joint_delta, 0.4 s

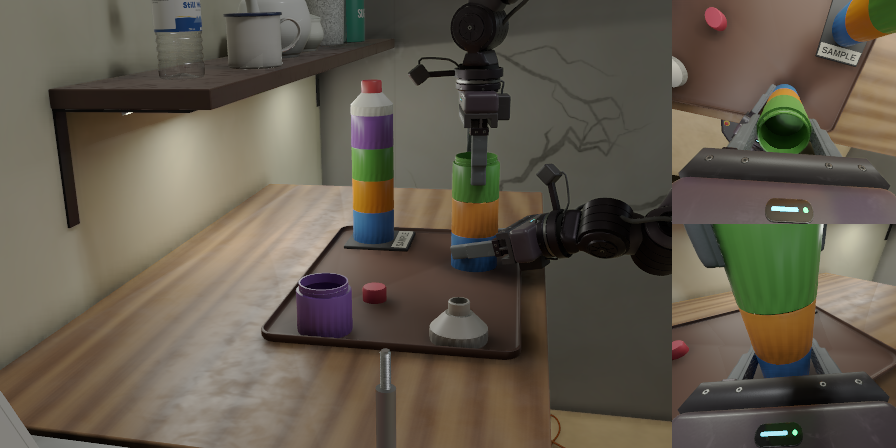R joints 24 3 -97 63 70 -35 -142, 498 59 35, 96 5 -28, 6 -100 0, 68. L joints 109 10 -132 91 -51 18 -155, 493 59 151, 0 0 -100, 57 -82 0, 68. Torso joints 790. Base. Camera -54 1026 393, 62 -73 -28, -77 -64 -3

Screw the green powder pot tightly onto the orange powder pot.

R500500499501501501499491 L501501500501500500499510 B500500500
